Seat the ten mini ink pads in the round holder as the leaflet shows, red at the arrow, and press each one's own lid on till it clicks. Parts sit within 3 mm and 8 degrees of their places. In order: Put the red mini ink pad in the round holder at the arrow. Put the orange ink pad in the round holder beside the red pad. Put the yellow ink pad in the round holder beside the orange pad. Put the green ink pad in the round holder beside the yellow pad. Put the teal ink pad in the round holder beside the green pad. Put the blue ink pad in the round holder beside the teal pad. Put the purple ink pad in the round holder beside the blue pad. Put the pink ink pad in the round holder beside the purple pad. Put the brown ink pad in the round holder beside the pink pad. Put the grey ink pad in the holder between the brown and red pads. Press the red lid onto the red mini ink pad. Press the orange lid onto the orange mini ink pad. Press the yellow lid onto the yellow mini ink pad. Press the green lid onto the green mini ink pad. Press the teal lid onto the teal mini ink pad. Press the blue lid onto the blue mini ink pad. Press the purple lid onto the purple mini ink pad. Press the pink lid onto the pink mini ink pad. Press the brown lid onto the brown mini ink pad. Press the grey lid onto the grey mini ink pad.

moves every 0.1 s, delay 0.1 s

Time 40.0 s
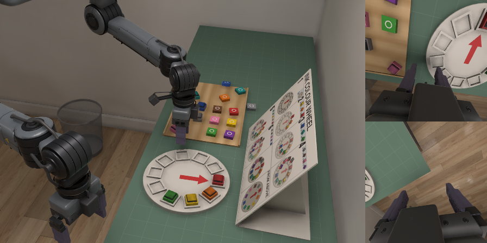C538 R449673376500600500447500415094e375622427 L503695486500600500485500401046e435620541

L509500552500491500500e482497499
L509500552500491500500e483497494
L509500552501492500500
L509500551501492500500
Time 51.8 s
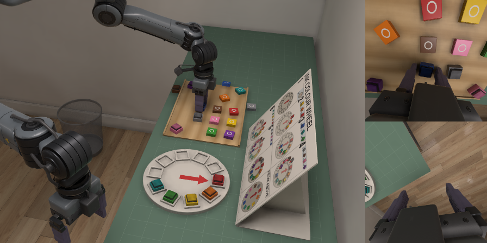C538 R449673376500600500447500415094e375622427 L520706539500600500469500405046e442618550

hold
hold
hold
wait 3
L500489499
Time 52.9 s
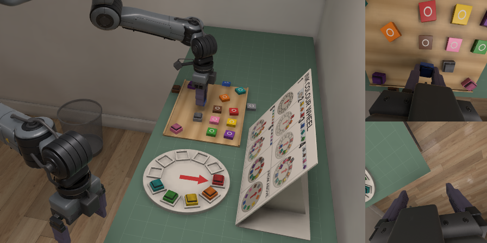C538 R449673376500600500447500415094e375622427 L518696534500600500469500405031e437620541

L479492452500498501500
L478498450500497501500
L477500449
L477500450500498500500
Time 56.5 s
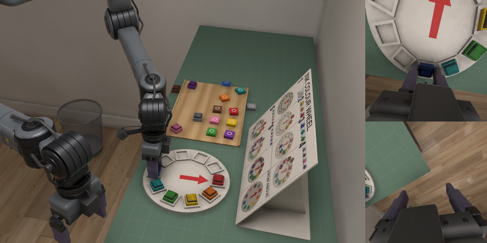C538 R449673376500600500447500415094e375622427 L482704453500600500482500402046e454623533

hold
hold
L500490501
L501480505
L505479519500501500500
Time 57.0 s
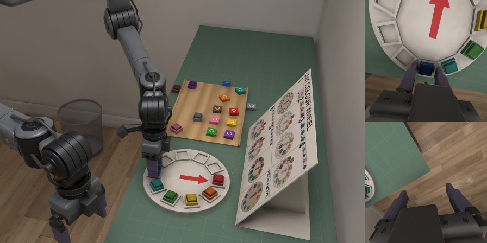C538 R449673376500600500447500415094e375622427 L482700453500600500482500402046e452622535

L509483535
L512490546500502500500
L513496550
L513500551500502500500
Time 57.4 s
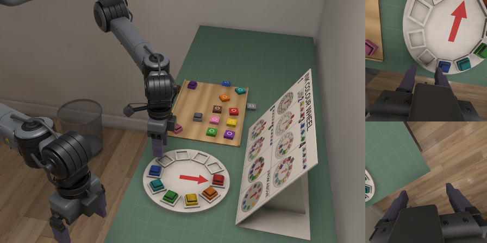C538 R449673376500600500447500415094e375622427 L487695472500600500480500402046e442620546

L512501550e481491519
L513500550501502500500
L514500550
L512500550500502500500
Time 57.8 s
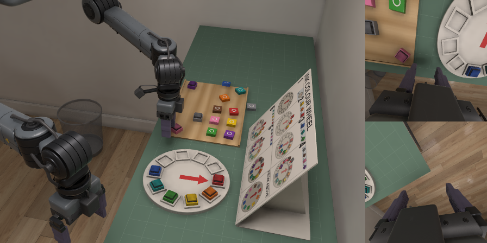C538 R449673376500600500447500415094e375622427 L493695494500600500477500403046e432616552

L512500550
L513500550501502500500
L514500549501502500500
L513500549e500498504
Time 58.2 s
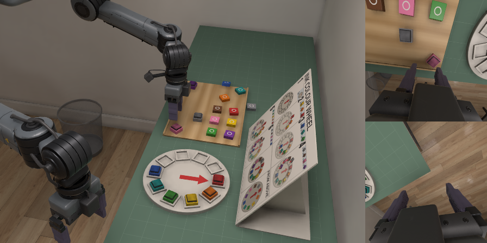C538 R449673376500600500447500415094e375622427 L498695516500600500474500404046e426614552

L512501550500502500500e505498509
L513500551
L513500551501502500500
L514500549
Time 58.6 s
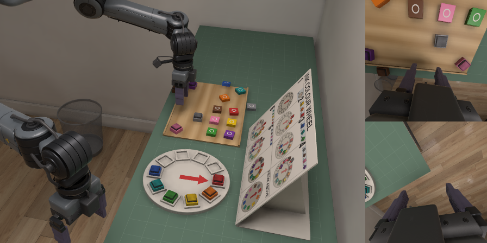C538 R449673376500600500447500415094e375622427 L503695539500600500471500404046e429613557

L513500550500502500500
L513500550500502500500
L513500550
L512501545500502500500
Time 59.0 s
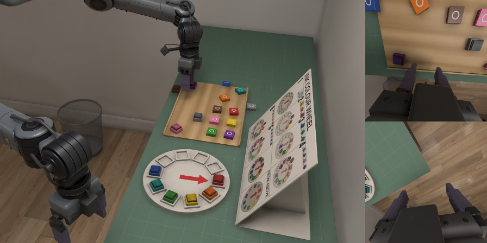C538 R449673376500600500447500415094e375622427 L509695561500600500469500405046e435610566

L510503540
L507505530500501500500
L505506519
L503504509501501500500
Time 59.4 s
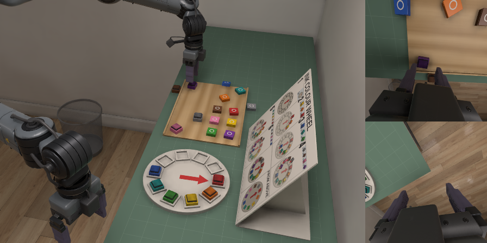C538 R449673376500600500447500415094e375622427 L512697574500600499467499406046e440607572

hold
hold
hold
hold
L500511500
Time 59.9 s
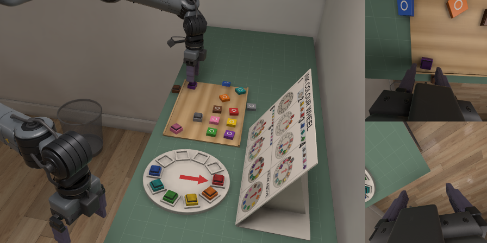C538 R449673376500600500447500415094e375622427 L512697575500600500466500406046e440607572

L500521500
L500520499
L500513499
L500507500
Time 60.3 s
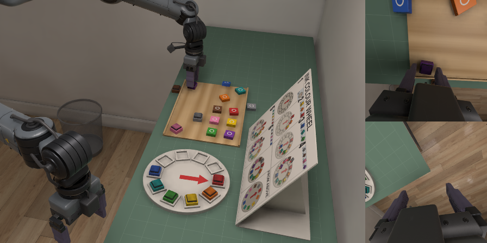C538 R449673376500600500447500415094e375622427 L512705575500600500466500406046e441608572

hold
hold
L500500500500500500474
hold
hold
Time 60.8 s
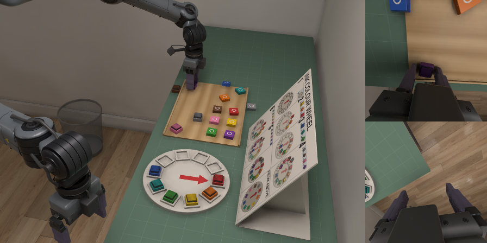C538 R449673376500600500447500415094e375622427 L512706575500600500466500406046e441608572

hold
hold
hold
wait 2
L500489500
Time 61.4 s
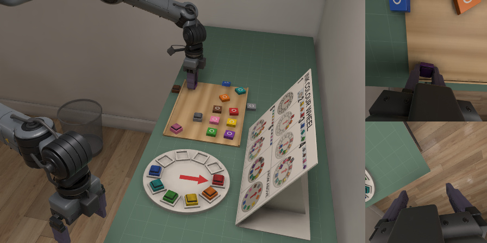C538 R449673376500600500447500415094e375622427 L512706575500600500466500406031e441608572

L499478497
L496473485500502500500
L494475470499505500500
L491483458499506500500e489507486
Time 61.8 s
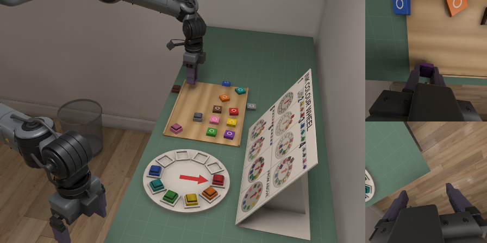C538 R449673376500600500447500415094e375622427 L511696570500600500464501407031e437608571

L489492451500506501500
L488498448500505501500
L489500448500505500500
L489500449500506500500
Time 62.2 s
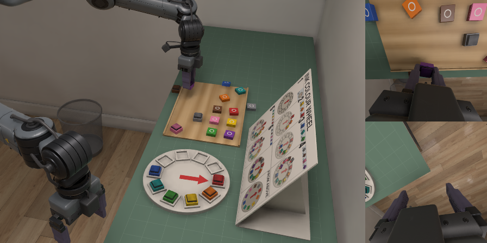C538 R449673376500600500447500415094e375622427 L507693549500600500456500410031e433611563

L489500449499506500500
L489500449499506500500
L488500449500506500500
L489500449500506500500
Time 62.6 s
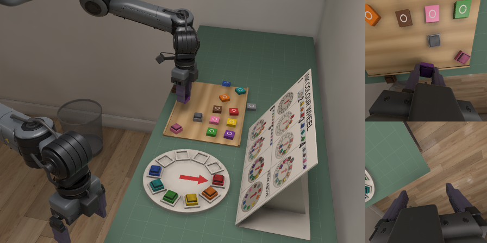C538 R449673376500600500447500415094e375622427 L502693526500600500448500415031e431614556

L489500449500505500500
L489500449499505500500
L488500449499506500500
L489500450500506500500
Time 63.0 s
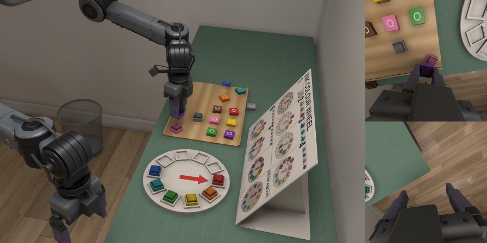C538 R449673376500600500447500415094e375622427 L497693504500600500441500419031e434617552

L489500449500506500500
L489501449499506500500
L489503450499506500500
L489506454500506500500
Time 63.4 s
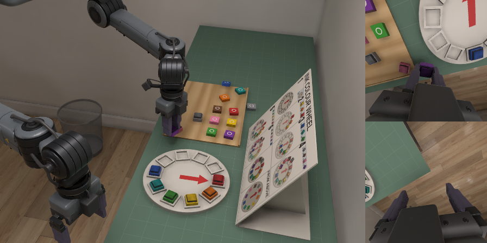C538 R449673376500600500447500415094e375622427 L493694481500600500434500425031e444620546

L491509460500505500500
L494512473499504500500
L497513486499504500500
L499508496
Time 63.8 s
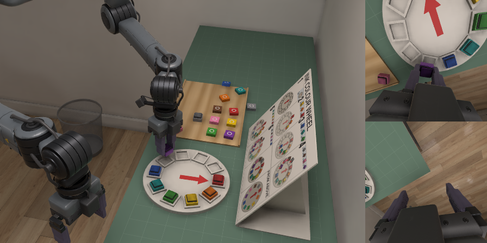C538 R449673376500600500447500415094e375622427 L489698466500600500428500430031e453621542

L500502499
hold
hold
L499506500
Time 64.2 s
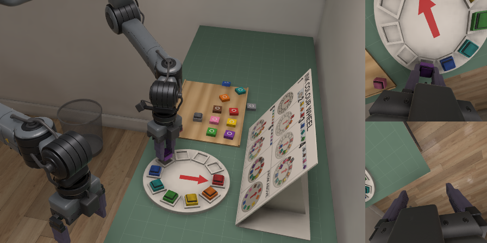C538 R449673376500600500447500415094e375622427 L489699465500600499428500431031e454621542

L499511500
L500510500
L500507500
L500506500
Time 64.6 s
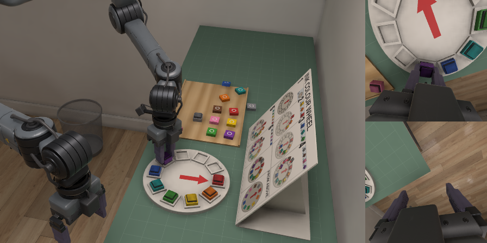C538 R449673376500600500447500415094e375622427 L489703465500600500428500431031e457621542

L500505500
hold
hold
L500501500500500500515
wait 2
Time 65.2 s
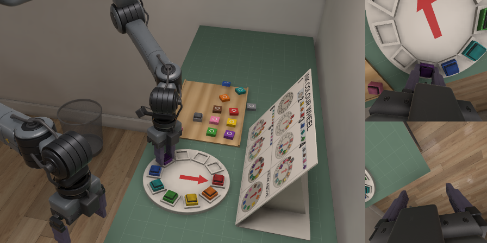C538 R449673376500600500447500415094e375622427 L489704465500600500428500431031e457621542

hold
hold
L500500500
hold
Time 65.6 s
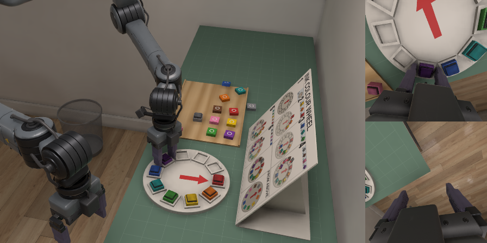C538 R449673376500600500447500415094e375622427 L489705465500600500428500431046e458621542

hold
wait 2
L500490500
L501481503
L503480516
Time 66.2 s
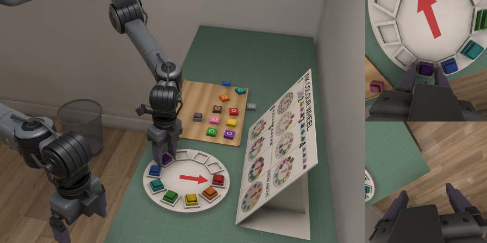C538 R449673376500600500447500415094e375622427 L489700466500600500428500431046e454621542

L506483531501499500500
L508489541e480495518
L509495544500499500500e484493520
L511499546500499500500e486492521
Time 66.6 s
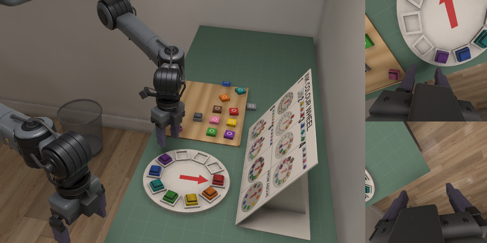C538 R449673376500600500447500415094e375622427 L492695482500600500428500430046e445619550

L510501546500499500500e488492520
L509502542500499500500e492492519
L508503536500498500500e495492517
L506505527
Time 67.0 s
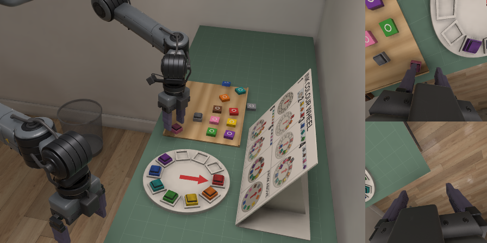C538 R449673376500600500447500415094e375622427 L496696501500600500430500429046e441615558

L503506517
L502504508
hold
hold
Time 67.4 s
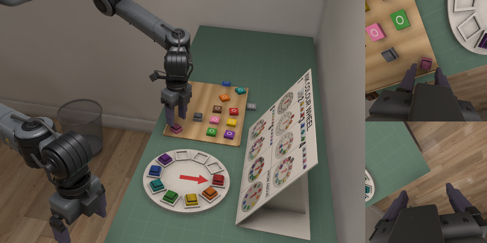C538 R449673376500600500447500415094e375622427 L497697505500600500430500428046e442614561

hold
L500511499
L500521499
L500520501
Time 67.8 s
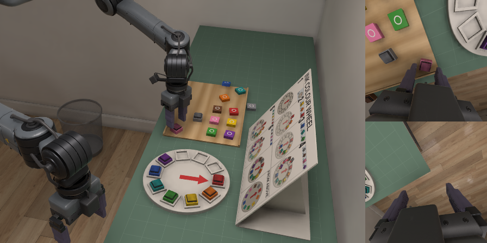C538 R449673376500600500447500415094e375622427 L497702505500600500430500428046e445613563

L500514501
L499507500
hold
hold
